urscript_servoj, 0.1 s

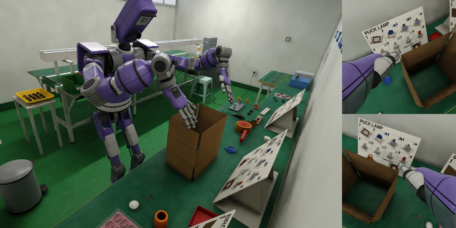R joints 96 35 -49 81 73 -98 46, 562 -146 1155, -33 31 -89, 94 1 -34, 29, tips 55 104 74, 27 144 97, 4 153 102, -17 145 97. L joints 95 38 -45 76 75 -99 33, 563 199 1154, -36 -28 -89, -93 10 34, 30, tips 55 -103 75, 27 -143 97, 4 -153 102, -18 -145 98. Torso joints 487. Base. Camera 980 -746 1522, -53 71 -46, 78 63 8
servoj([1.6767, 0.6025, -0.8506, 1.4078, 1.2759, -1.7113, 0.7981]) # right
rq_move(177) # right
set_thumb([0.055, 0.104, 0.074]) # right
set_index([0.027, 0.144, 0.097]) # right
set_middle([0.004, 0.153, 0.102]) # right
set_ring([-0.017, 0.145, 0.097]) # right
servoj([1.6571, 0.6631, -0.7829, 1.3194, 1.3130, -1.7307, 0.5689]) # left
rq_move(176) # left
set_thumb([0.055, -0.103, 0.075]) # left
set_index([0.027, -0.143, 0.097]) # left
set_middle([0.004, -0.153, 0.102]) # left
set_ring([-0.018, -0.145, 0.098]) # left
set_torso([0.487])
set_base([0.000, 0.000, 0.0000])

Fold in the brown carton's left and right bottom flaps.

servoj([1.6742, 0.6075, -0.8710, 1.4284, 1.2454, -1.6771, 0.6621]) # right
rq_move(178) # right
set_middle([0.004, 0.153, 0.103]) # right
servoj([1.6519, 0.6710, -0.7980, 1.3497, 1.2871, -1.6975, 0.4315]) # left
rq_move(177) # left
set_thumb([0.056, -0.104, 0.075]) # left
